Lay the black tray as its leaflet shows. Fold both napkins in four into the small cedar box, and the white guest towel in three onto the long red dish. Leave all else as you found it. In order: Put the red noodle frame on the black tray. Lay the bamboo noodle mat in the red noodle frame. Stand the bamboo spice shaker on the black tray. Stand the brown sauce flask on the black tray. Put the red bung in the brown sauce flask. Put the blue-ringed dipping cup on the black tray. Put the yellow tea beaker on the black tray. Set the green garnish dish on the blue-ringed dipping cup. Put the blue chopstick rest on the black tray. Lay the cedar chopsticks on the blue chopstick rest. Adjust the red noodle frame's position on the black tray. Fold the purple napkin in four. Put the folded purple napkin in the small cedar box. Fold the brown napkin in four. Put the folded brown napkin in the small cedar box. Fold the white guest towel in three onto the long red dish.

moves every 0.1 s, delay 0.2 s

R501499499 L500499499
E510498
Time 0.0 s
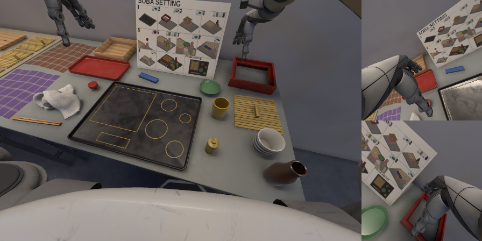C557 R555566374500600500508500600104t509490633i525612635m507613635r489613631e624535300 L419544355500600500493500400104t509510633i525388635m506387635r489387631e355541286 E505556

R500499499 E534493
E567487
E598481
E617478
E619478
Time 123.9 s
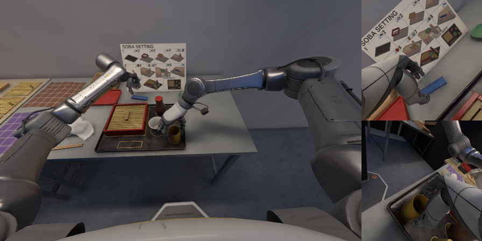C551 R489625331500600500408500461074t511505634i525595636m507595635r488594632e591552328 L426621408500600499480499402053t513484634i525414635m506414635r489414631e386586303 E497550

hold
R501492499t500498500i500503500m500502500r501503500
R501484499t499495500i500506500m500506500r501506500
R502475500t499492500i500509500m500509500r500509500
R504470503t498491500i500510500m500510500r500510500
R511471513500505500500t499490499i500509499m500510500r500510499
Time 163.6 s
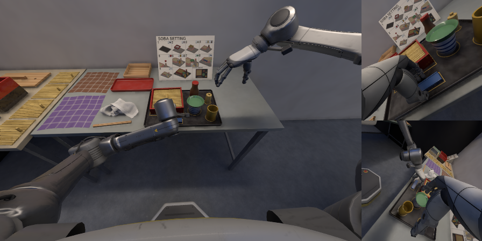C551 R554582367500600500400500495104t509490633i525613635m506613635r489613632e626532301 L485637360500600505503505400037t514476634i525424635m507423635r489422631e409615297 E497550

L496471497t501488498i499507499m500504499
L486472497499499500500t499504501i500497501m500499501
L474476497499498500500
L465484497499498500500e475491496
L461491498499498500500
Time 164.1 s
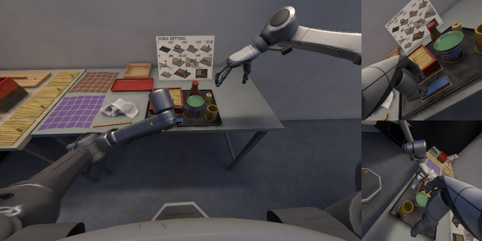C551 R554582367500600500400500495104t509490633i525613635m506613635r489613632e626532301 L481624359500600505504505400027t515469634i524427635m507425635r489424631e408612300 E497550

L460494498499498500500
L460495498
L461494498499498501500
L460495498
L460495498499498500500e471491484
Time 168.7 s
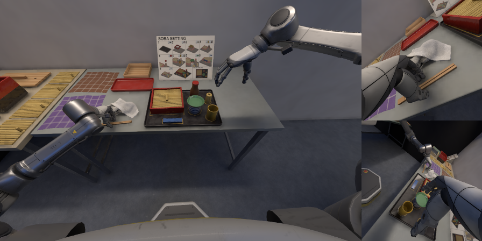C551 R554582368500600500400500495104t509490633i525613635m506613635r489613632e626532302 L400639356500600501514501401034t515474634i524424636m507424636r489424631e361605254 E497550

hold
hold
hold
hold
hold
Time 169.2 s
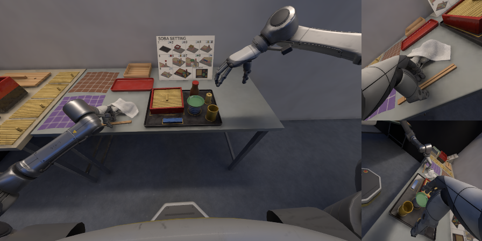C551 R554582368500600500400500495104t509490633i525613635m506613635r489613632e626532302 L400639356500600500514500401034t515474634i524424636m507424636r489424631e361605254 E497550

Lt500499500i500501500m500501500
Lt501496500i500504500m500505500r500503500
Lt501494500i500505500m500506500r500504500
Li500506500m500506500r500504500
Lt501496500i500506500m500506500r500504500
Lt501496500i500506500m500506500r500504500
Lt501496500i500506500m500506500r500504500
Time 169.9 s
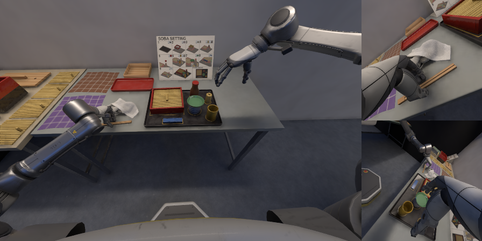C551 R554582368500600500400500495104t509490633i525613635m506613635r489613632e626532302 L400639356500600500514500401023t515469634i524430636m507430636r489428631e361605254 E497550

Lt501496500i500506500m500506500r500504500
Lt501496500i500506500m500506500r500504500
L500500499t500498499i500502499m500502499r500505500
L500501499t501493498i500503498m500502498r500507500
Lt501489497i499504498r500508500
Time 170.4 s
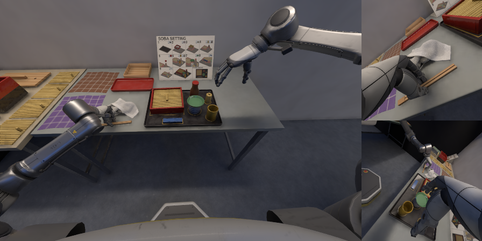C551 R554582368500600500400500495104t509490633i525613635m506613635r489613632e626532302 L400639356500600501514501401012t516466635i525438636m507438637r489434631e361605254 E497550

L500500499t501489497
Lt501490498m500503499r500501500
Lt501491498r500502499
hold
hold
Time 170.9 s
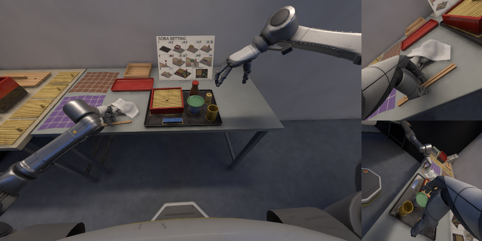C551 R554582368500600500400500495104t509490633i525613635m506613635r489613632e626532302 L400639356500600500514500401011t516465635i524438636m507438636r489441632e361605254 E497550

hold
L500499499
L500498499
L500495499
L500492499t501490497
L500491500
L500492500
L500492499
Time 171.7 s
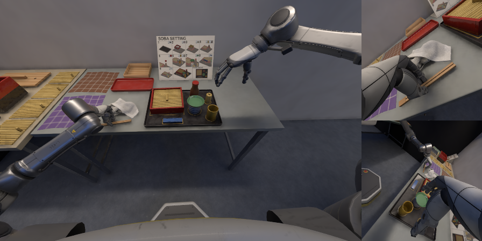C551 R554582368500600500400500495104t509490633i525613635m506613635r489613632e626532302 L400638356500600500514500401011t516465634i524438636m507438636r489442631e361604254 E497550

L500492498
L500494499
L500496499
hold
hold
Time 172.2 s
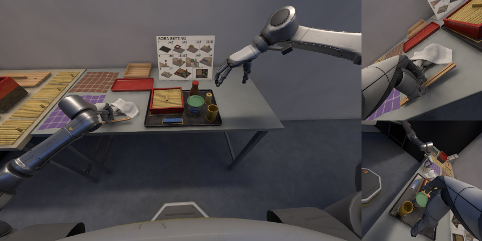C551 R554582368500600500400500495104t509490633i525613635m506613635r489613632e626532302 L400634356500600501514501401011t516465634i524438636m507438636r489442631e360602255 E497550

hold
L505497498t500496499i500503499m499502499
L511494497500501501500t499499500
L513494497500502501500t499505502i501499501m500502501r500502500
L508496498t499502502i501501501m500503501
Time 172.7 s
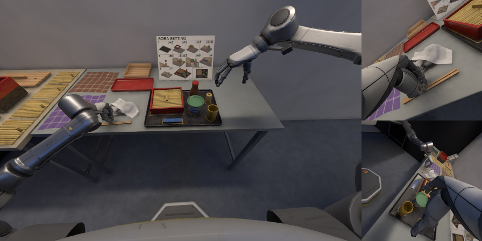C551 R554582368500600500400500495104t509490633i525613635m506613635r489613632e626532302 L401633356500600501514501401000t518456632i524442634m507441634r489443631e360602255 E497550

Li500502501m500503501
Lt500497501i500504500
L499497499t501496501
L497490497500501500500t500497500i500501500
L495483496500502499500t500495498i499503499m500502499e495486499
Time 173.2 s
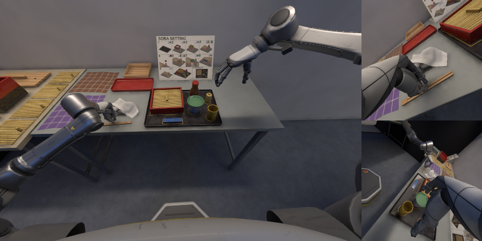C551 R554582368500600500400500495104t509490633i525613635m506613635r489613632e626532302 L404632356499600501513501401000t517458634i525444635m506445636r489444631e361602257 E497550

L493481496500502499500t501493497i499505498
L494484496500502499500t501492497m500502499
L497491498t500496499i499503499
Lt500497499
Li499503499m500501500
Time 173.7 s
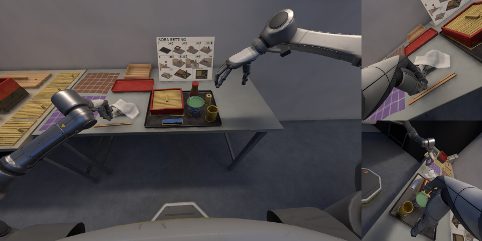C551 R554584368500600500400500495104t509490633i525613635m506613635r489613632e626533302 L402626354500600500510500400000t518455634i525445635m506446635r489444631e358598256 E497550

Lt500496499
Li500502499
Lt499505501i501491502m500504495r500502499
Lt496523503i500473504m499512479r500512488
Lt494535503i495457502m500512460r500519465
Lt494539499i492457497m501503459r499511451
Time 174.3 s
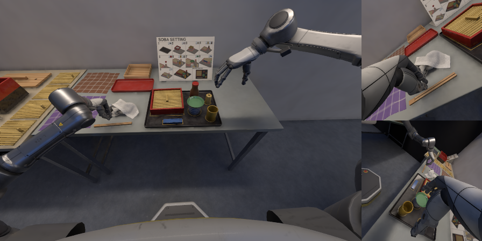C551 R554584368500600500400500495104t509490633i525613635m506613635r489613632e626533302 L402626354500600500509500400000t517456634i525443636m506447634r489445631e357598256 E497550

Lt495533495i493472495m501495471r500500461
Li495487496r501493479
Lm500497495r501496493
Lr500498497
Lt501495501i500502501
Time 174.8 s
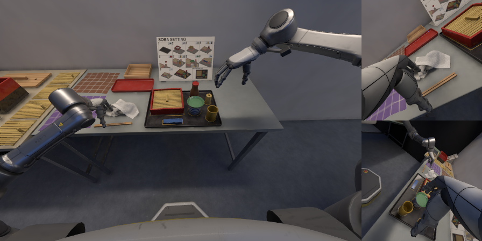C551 R554584368500600500400500495104t509490633i525613635m506613635r489613632e626533302 L402626354500600500509500400069t509507634i517389635m506454582r489459574e357598256 E497550

L500501499t501491501i500505500
L500505500t502489501i500508500
L500509500t502490500i500509500
L500511501t502490498i500509499
L500513501t502490495i500510496
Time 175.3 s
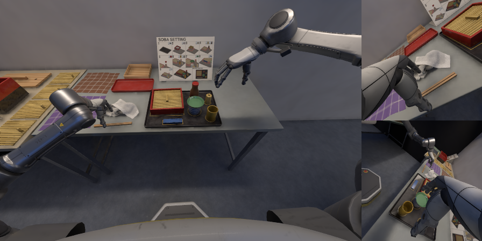C551 R554584368500600500400500495104t509490633i525613635m506613635r489613632e626533302 L402627355500600500510500400060t510501634i516397636m506453580r489457571e358598256 E497550

L500513501500500501500t502490492i500510493
L500512501t502491490i500509490
L500511501t502491493i500509492
L499509500t502491497i501509496
L499505500t501493499i501509499
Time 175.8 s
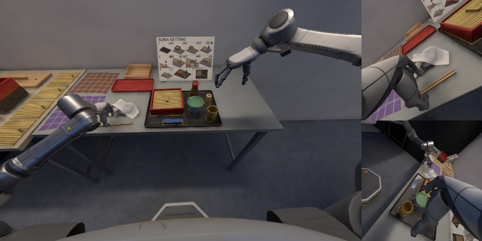C551 R554584368500600500400500495104t509490633i525613635m506613635r489613632e626533302 L402634356500600500509500400034t514483625i516414628m506453580r489457571e359602255 E497550

Li501505500
Lt500497500i500504500
Lt500497500i500503500
Lt499503500i500504499
Lt500501500i500501500
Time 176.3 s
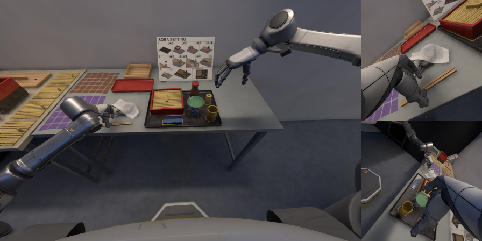C551 R554584368500600500400500495104t509490633i525613635m506613635r489613632e626533302 L401637356500600500509500400019t516474622i517425624m506453580r489457571e360603255 E497550

L500500499t500499500
Lt500495499i500503499m500500499r500500499
Lt501493499i501506498m500500496r500500497
Lt500500501i500499500m500500499r500500499
Lt500501501i500497501m500500502r500500501
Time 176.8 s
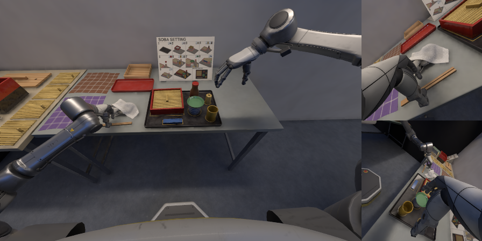C551 R554584368500600500400500495104t509490633i525613635m506613635r489613632e626533302 L401637356500600500509500400016t516473622i518428623m507453580r489457571e360603254 E497550

hold
hold
hold
L500500499
L499502499
L498506498500499500500
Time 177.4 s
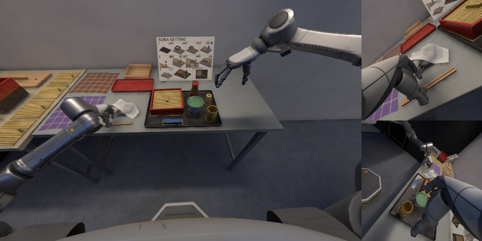C551 R554584368500600500400500495104t509490633i525613635m506613635r489613632e626533302 L401637356500600500509500400015t516471622i518427624m507453580r489457571e360603254 E497550

L498508498
L498509498500499499500
L498508498
L498506498
L499504498
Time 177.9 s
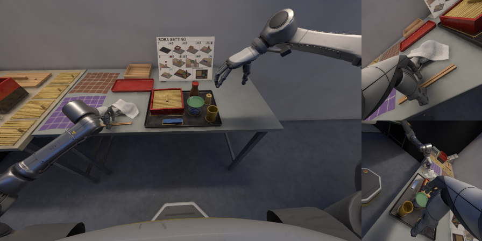C551 R554584368500600500400500495104t509490633i525613635m506613635r489613632e626533302 L400641356500600500511500401015t516471622i518427624m507453580r489457571e361605253 E497550

hold
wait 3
L500500499
hold
L500501499
hold
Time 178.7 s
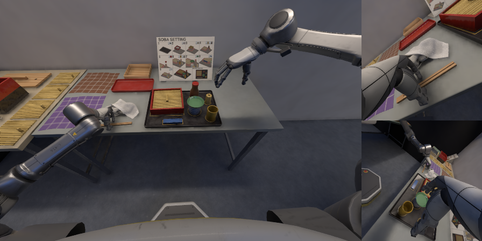C551 R554584368500600500400500495104t509490633i525613635m506613635r489613632e626533302 L400643355500600500511500401015t516471622i518427624m507453580r489457571e361606252 E497550

L500500499
L500500499
hold
L500501500
hold
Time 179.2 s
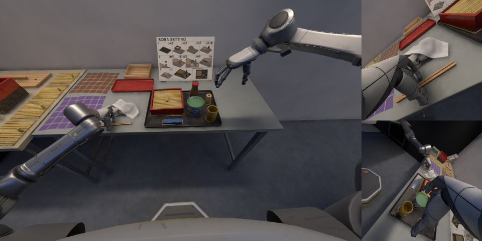C551 R554584368500600500400500495104t509490633i525613635m506613635r489613632e626533302 L400643355500600500511500401015t516471622i518427624m507453580r489457571e361606252 E497550

L500500499
hold
hold
Li499501500
hold
hold
L500500499
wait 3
L500501499
hold
hold
Lt500498500i500501501
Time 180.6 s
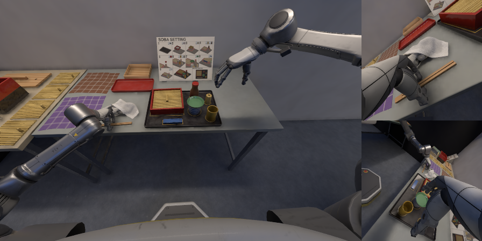C551 R554584368500600500400500495104t509490633i525613635m506613635r489613632e626533302 L400644356500600500511500401015t516471622i518428623m507453580r489457571e361606252 E497550

L500500499t501495500i501504501
Lt501495500
Lt501495500i501505500
Lt501495500i500505500
Lt501495500i500505500
Lt501495500i500505500
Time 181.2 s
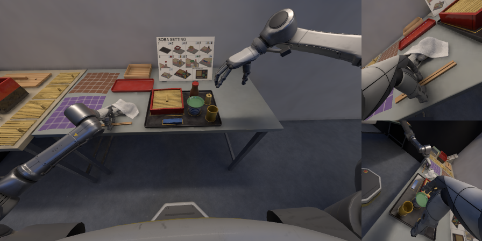C551 R554584368500600500400500495104t509490633i525613635m506613635r489613632e626533302 L400644356500600500511500401006t517465622i519433624m507453580r489457571e361606252 E497550

Lt500498499i500502499
Lt501495498i501504498m500500497r500499498
Lt500495498i501505498r500500497
Lt500495498m500500496r500500497
Lt500495498m500500497r500500497
Lt500495498m500500497r500500497
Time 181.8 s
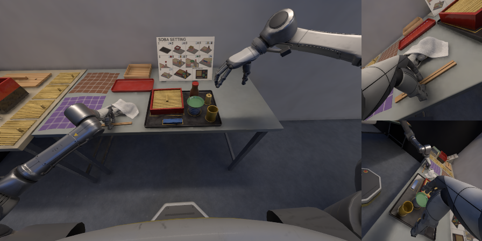C551 R554584368500600500400500495104t509490633i525613635m506613635r489613632e626533302 L400644356500600500511500401002t518462622i519435623m507453578r489456569e361606252 E497550

Lt500495499m500500497r500499497
hold
Lt500495499m500500497r500499497
hold
hold
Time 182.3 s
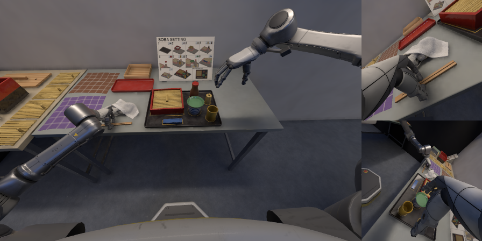C551 R554584368500600500400500495104t509490633i525613635m506613635r489613632e626533302 L400644356500600500511500401002t518462622i519435623m507453573r489455565e361606252 E497550

L500496499t500495498m500499498r500499499
L500492499
L500490499
L500490499
L500489499
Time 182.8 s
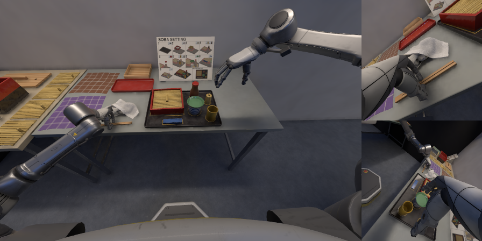C551 R554584368500600500400500495104t509490633i525613635m506613635r489613632e626533302 L400643355500600500511500401002t518462622i519435624m507452569r489454562e361606252 E497550

L501490499
L501494499
hold
hold
hold
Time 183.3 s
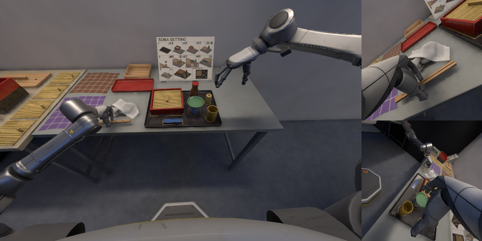C551 R554584368500600500400500495104t509490633i525613635m506613635r489613632e626533302 L400638355500600500511500401002t518462622i519435624m507452569r489454562e360604253 E497550

hold
L504497498
L510495497
L516493496501501500500t500496499i501506498
L521491495
L525490495501501501500
L527490495502502501500
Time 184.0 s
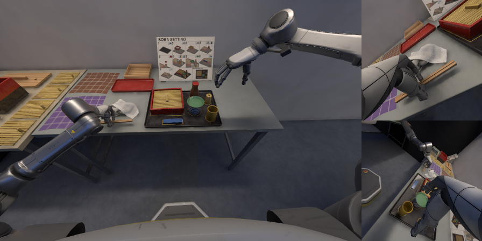C551 R554584368500600500400500495104t509490633i525613635m506613635r489613632e626533302 L404637355501600501510501401002t518462622i519435624m507452569r489454562e361605254 E497550

L528491495
L529492497501501499500
L530495499
L530498500500501500500
L530498501
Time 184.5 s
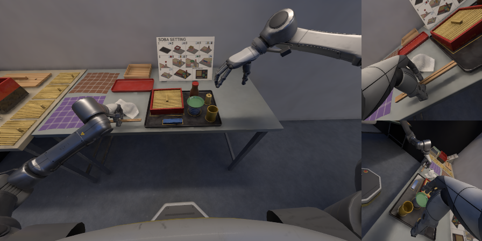C551 R554584368500600500400500495104t509490633i525613635m506613635r489613632e626533302 L418632353500600503508503400002t518462622i519435624m507452569r489454562e366608260 E497550

L530499502501501500500
L530499502
L529499502
L529499501500501500500e518505519
L530499502e519504519
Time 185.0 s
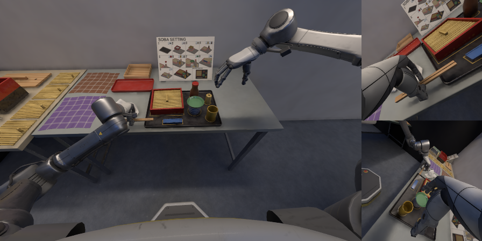C551 R554584368500600500400500495104t509490633i525613635m506613635r489613632e626533302 L435632354500600504507504400002t518462622i519435624m507452569r489454562e376614270 E497550

L530499502501501500500e521505518
L529499502
L529499501
L529499501
L529499501501501499500
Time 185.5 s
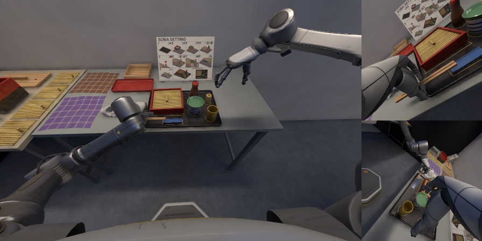C551 R554584368500600500400500495104t509490633i525613635m506613635r489613632e626533302 L451631356499600505506505400002t518462622i519435624m507452569r489454562e387617279 E497550

L529499502
L530499502
L529499502501501500500e523499515
L529500502e522498514
L528502502e523500512
